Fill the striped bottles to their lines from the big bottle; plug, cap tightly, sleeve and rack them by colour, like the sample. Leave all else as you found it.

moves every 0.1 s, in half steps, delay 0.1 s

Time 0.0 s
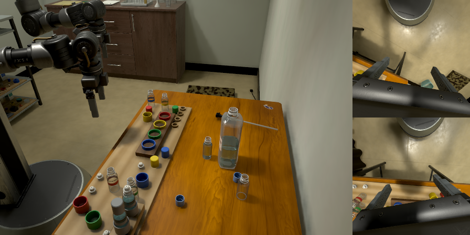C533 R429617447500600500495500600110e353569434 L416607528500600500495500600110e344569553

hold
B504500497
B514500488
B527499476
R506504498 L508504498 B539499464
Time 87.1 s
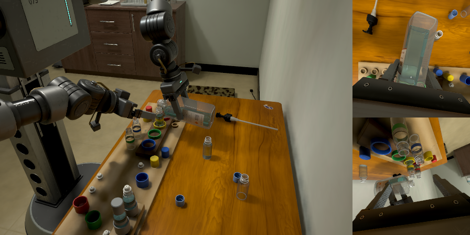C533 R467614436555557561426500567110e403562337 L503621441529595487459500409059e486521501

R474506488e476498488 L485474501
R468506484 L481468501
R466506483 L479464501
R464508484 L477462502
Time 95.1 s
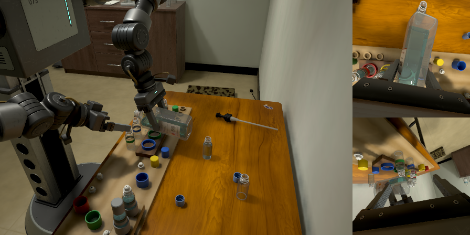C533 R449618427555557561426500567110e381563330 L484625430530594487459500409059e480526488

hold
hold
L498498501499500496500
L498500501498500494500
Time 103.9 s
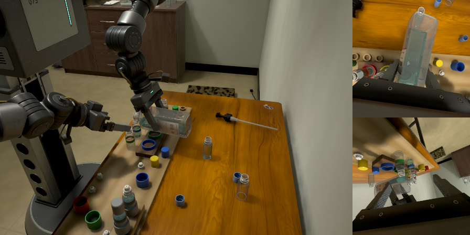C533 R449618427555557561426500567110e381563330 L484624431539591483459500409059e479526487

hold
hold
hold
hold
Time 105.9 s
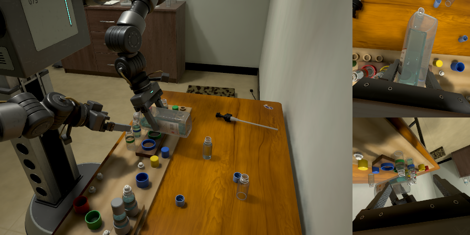C533 R449618427555557561426500567110e381563330 L484624430539590483459500409059e479526487

L500504500503500507500
L500504500503500507500
L498502501502500506500
L498500501502500506500
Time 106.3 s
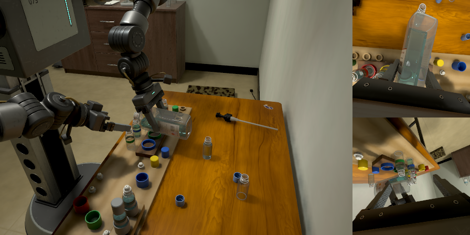C533 R449618427555557561426500567110e381563330 L484626431535593485459500409059e479527487

L498498501502500506500
L500496500
L500496500501500502500
hold
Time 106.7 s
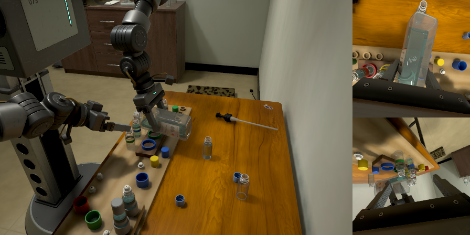C533 R449618427555557561426500567110e381563330 L484626431532594486459500409059e480527488

hold
hold
hold
hold
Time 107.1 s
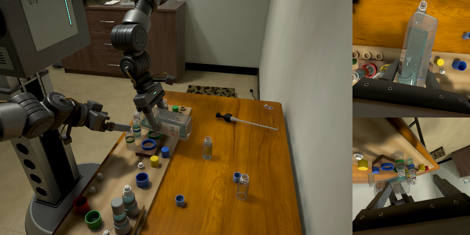C533 R449618427555557561426500567110e381563330 L484625431531594486459500409059e480527488

hold
hold
hold
hold
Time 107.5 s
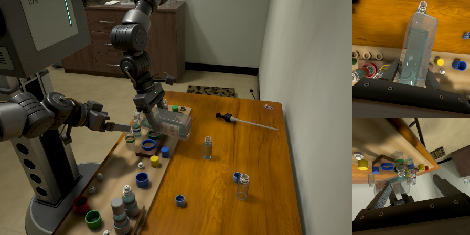C533 R449618427555557561426500567110e381563330 L484625431531594486459500409059e480527488

hold
hold
hold
hold
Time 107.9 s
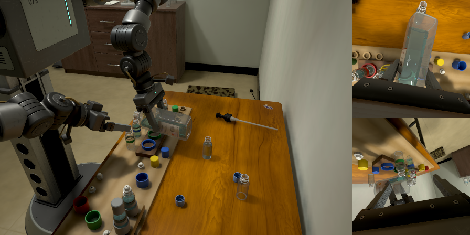C533 R449618427555557561426500567110e381563330 L484625431531594486459500409059e480527488

hold
hold
hold
hold
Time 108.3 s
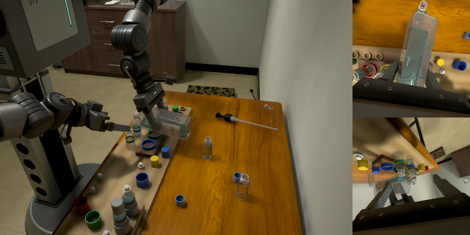C533 R449618427555557561426500567110e381563330 L484625431531594486459500409059e480527488

hold
hold
hold
hold
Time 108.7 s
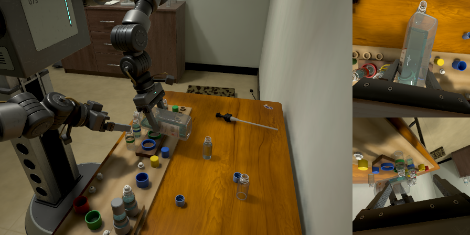C533 R449618427555557561426500567110e381563330 L484625431531594486459500409059e480527488

hold
hold
hold
hold
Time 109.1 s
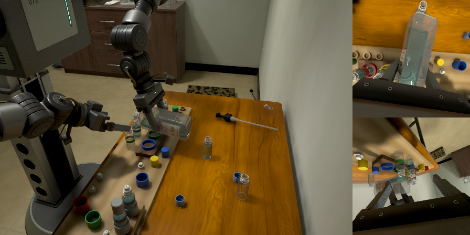C533 R449618427555557561426500567110e381563330 L484625431531594486459500409059e480527488

hold
hold
hold
hold
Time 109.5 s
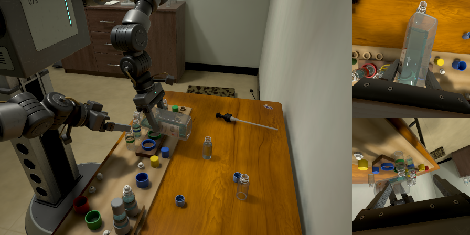C533 R449618427555557561426500567110e381563330 L484625431531594486459500409059e480527488

hold
hold
hold
hold
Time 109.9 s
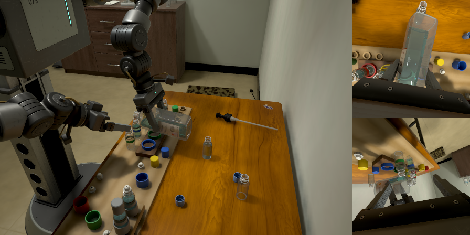C533 R449618427555557561426500567110e381563330 L484625431531594486459500409059e480527488

hold
hold
hold
hold
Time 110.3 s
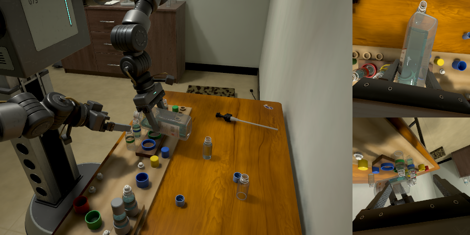C533 R449618427555557561426500567110e381563330 L484625431531594486459500409059e480527488

hold
R499500496 L499498498
R497500493 L498498494
R495500487 L496496489
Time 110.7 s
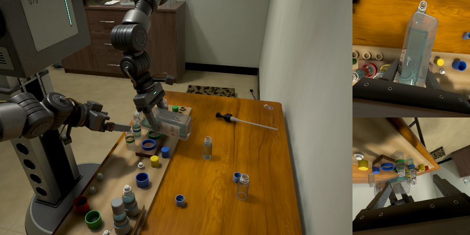C533 R449618426555557561426500567110e381563330 L484625430531594486459500409059e480527488

R492500479 L494496485
R491500471 L494496479
R489500464 L492496473499500498500e491514486
R488500462 L490496467e490524485
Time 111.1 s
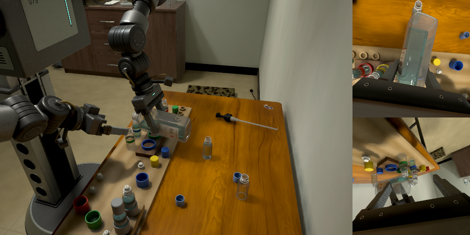C533 R447618422555557561426500567110e377561328 L483625427531594486459500409059e478527486

R490500461 L490496467
R492500467 L490496467499500498500
R493500475 L489496470
R494500483 L491496476
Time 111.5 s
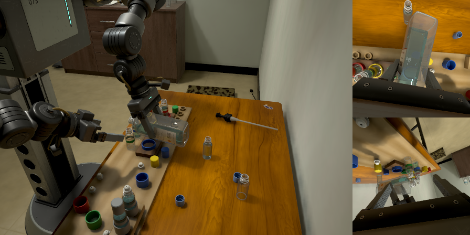C533 R445618415555557560426500567110e369558326 L481624421532594486459500409059e475531482

R496500489 L495496481
L498496488
L497498493
hold
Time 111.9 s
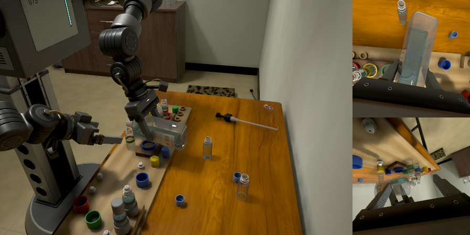C533 R444618412555557561426500567110e367556326 L480624417532594486459500409059e472531478

hold
L500498500
hold
hold
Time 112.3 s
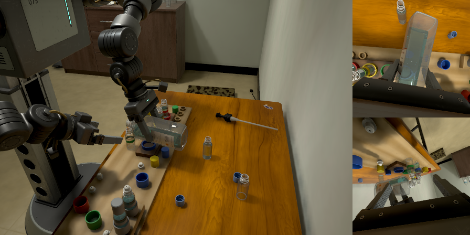C533 R444618412555557561426500567110e367556326 L480624416532593486459500409059e472531478

hold
hold
hold
hold
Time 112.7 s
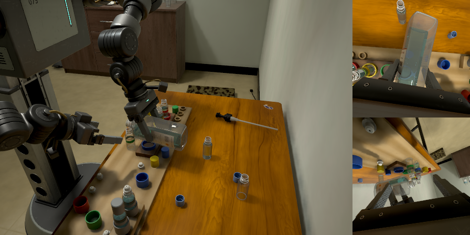C533 R444618412555557561426500567110e367556326 L480624416532594486459500409059e472531478

hold
L502500499499500496500
L504500499498500494500
L502500499495500493500
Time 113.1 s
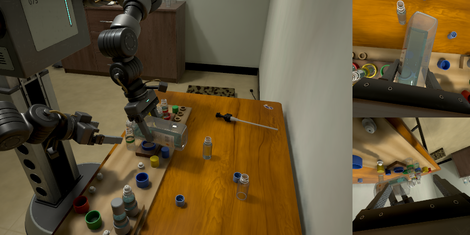C533 R444618412555557561426500567110e367556326 L480624416534593485459500409059e472531478

L500500500495500493500
L501500502497500493500
L500500500498500494500
L500498500499500496500
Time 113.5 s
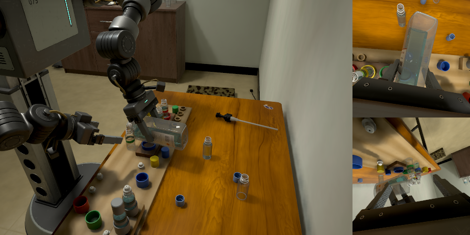C533 R444618412555557561426500567110e367556326 L480624416538591483459500409059e472532478

hold
L501498502499500498500
hold
L498496501499500498500
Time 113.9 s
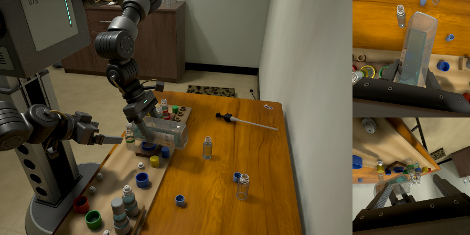C533 R444618412555557561426500567110e367556326 L480625416539590482459500409059e471532477

hold
hold
hold
hold
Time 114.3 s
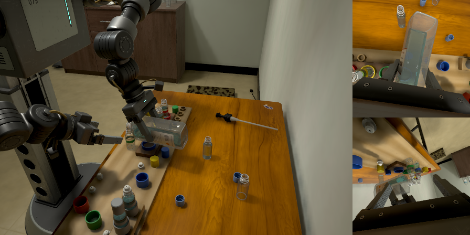C533 R444618412555557561426500567110e367556326 L480624416540590482459500409059e471532477

hold
hold
hold
hold
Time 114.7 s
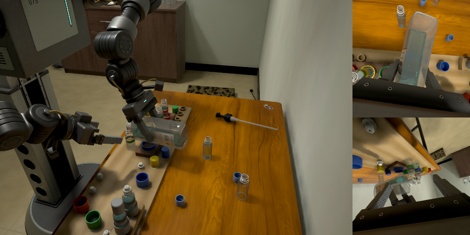C533 R444618412555557561426500567110e367556326 L480624416540590482459500409059e471531477

hold
L501498502499500498500
hold
hold
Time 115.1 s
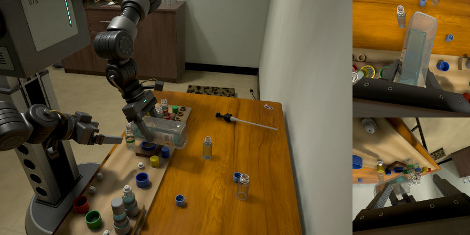C533 R444618412555557561426500567110e367556326 L480624416540590482459500409059e471531477

hold
hold
hold
hold
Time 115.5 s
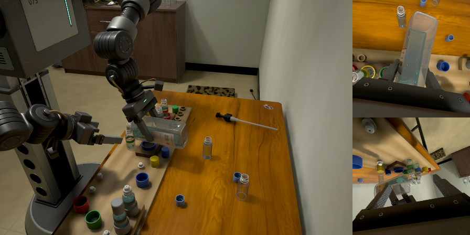C533 R444618412555557561426500567110e367556326 L480624416540590482459500409059e471531477

hold
hold
hold
hold
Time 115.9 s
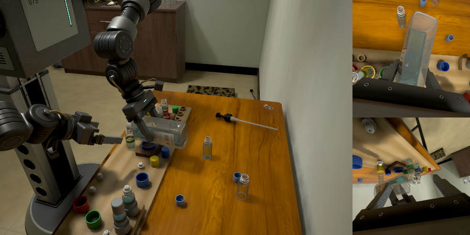C533 R444618412555557561426500567110e367556326 L480624416540590482459500409059e471531477

hold
hold
hold
hold
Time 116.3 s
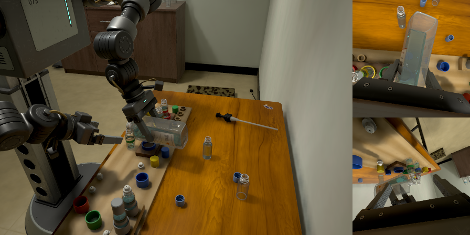C533 R444618412555557561426500567110e367556326 L480624416540590482459500409059e471531477

hold
L500498500499500498500
hold
hold
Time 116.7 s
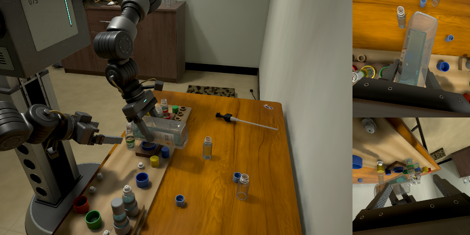C533 R444618412555557561426500567110e367556326 L480624416541590482459500409059e471531477

hold
hold
hold
hold
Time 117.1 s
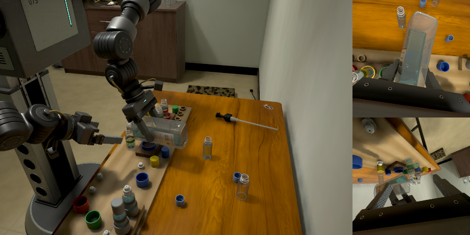C533 R444618412555557561426500567110e367556326 L480624416541590482459500409059e471531477

hold
hold
hold
hold
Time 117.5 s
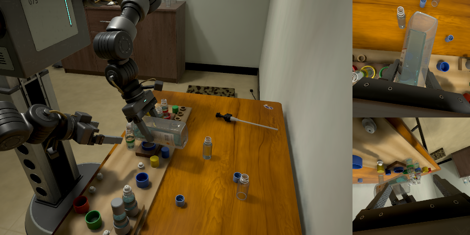C533 R444618412555557561426500567110e367556326 L480624416541590482459500409059e471531477

hold
L498498501
hold
hold
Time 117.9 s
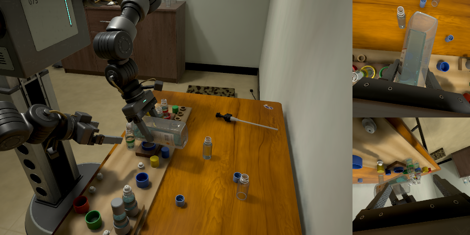C533 R444618412555557561426500567110e367556326 L480624416541590482459500409059e471531477

hold
hold
hold
hold
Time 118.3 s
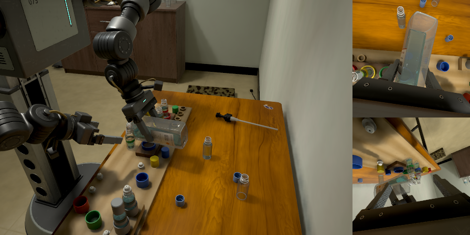C533 R444618412555557561426500567110e367556326 L480624416541590482459500409059e471531477

hold
hold
hold
hold
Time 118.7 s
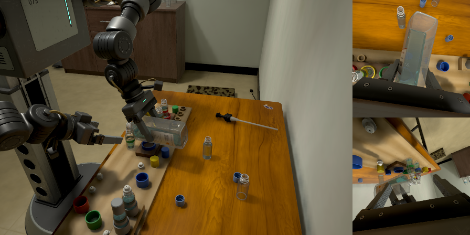C533 R444618412555557561426500567110e367556326 L480624416541590482459500409059e471531477

hold
hold
hold
L501496502
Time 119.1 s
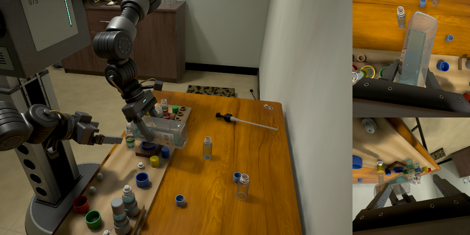C533 R444618412555557561426500567110e367556326 L480624416541590482459500409059e471531477

L501496502499500498500
hold
hold
hold
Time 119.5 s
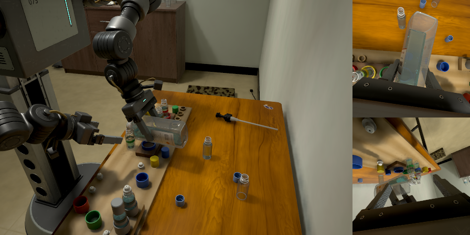C533 R444618412555557561426500567110e367556326 L480624416541589482459500409059e471531477

hold
hold
hold
hold
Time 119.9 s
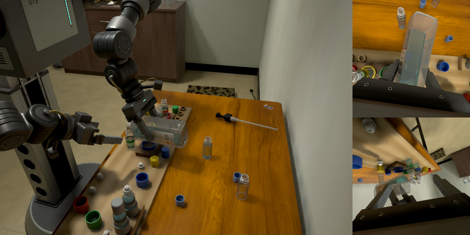C533 R444618412555557561426500567110e367556326 L480624416541589482459500409059e471531477

hold
hold
hold
hold
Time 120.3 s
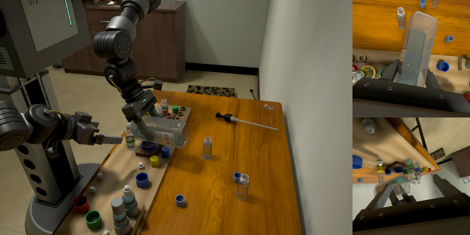C533 R444618412555557561426500567110e367556326 L480624416541589482459500409059e471531477

hold
hold
hold
hold
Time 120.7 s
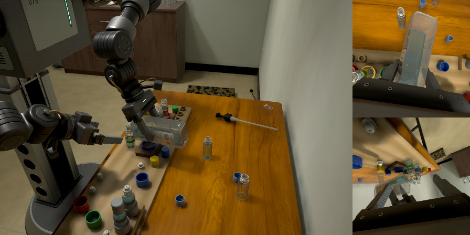C533 R444618412555557561426500567110e367556326 L480624416541589482459500409059e471531477

hold
hold
hold
hold
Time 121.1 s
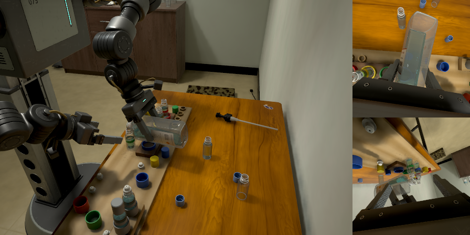C533 R444618412555557561426500567110e367556326 L480624416541589482459500409059e471531477

hold
hold
hold
hold
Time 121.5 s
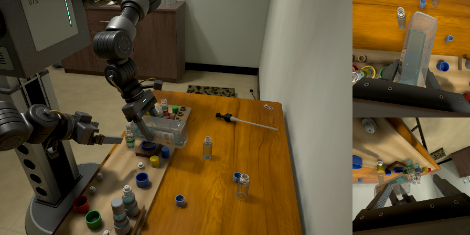C533 R444618412555557561426500567110e367556326 L480624416541589482459500409059e471531477

hold
hold
hold
hold
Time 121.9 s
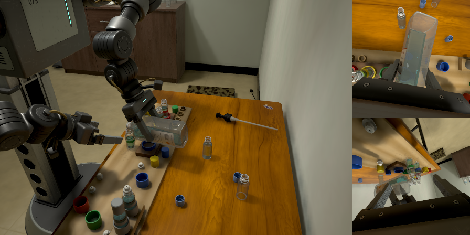C533 R444618412555557561426500567110e367556326 L480624416541589482459500409059e471531477

hold
L498498501499500498500
hold
hold
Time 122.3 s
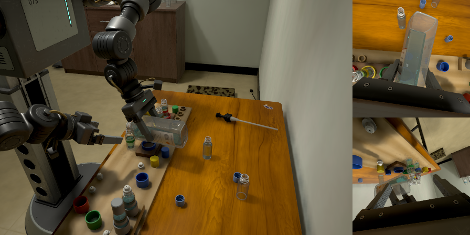C533 R444618412555557561426500567110e367556326 L480624416542589481459500409059e471531477

L500498500
hold
hold
hold
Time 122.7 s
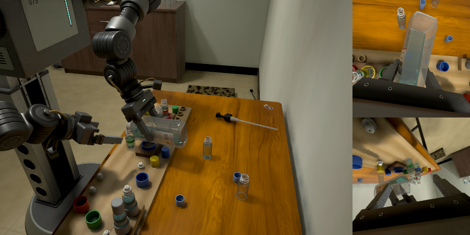C533 R444618412555557561426500567110e367556326 L480624416542589481459500409059e471531477

hold
hold
hold
hold
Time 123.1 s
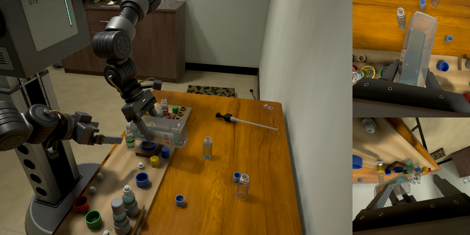C533 R444618412555557561426500567110e367556326 L480624416542589481459500409059e471531477

hold
hold
hold
hold
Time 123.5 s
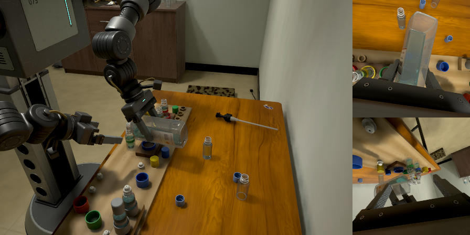C533 R444618412555557561426500567110e367556326 L480624416542589481459500409059e471531477

hold
hold
hold
L500500500501500502500
